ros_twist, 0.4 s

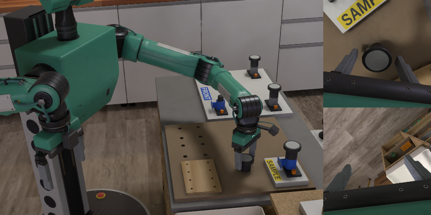R 424 -512 330, 0 0 -100, 0 100 0, 110. L 694 61 55, 0 0 -100, -23 -97 0, 78. Base. Camera 1037 -1128 942, -42 77 -48, 89 46 -5

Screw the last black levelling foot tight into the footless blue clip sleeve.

right_twist: {linear: {x: 0.000, y: 0.000, z: 0.000}, angular: {x: 0.00, y: 0.00, z: 0.00}}
right_gripper: {position: 0.110}
left_twist: {linear: {x: 0.000, y: 0.000, z: 0.000}, angular: {x: -0.02, y: 0.01, z: 0.00}}
left_gripper: {position: 0.043}
cmd_vel: {linear: {x: 0.000, y: 0.000}, angular: {z: 0.000}}
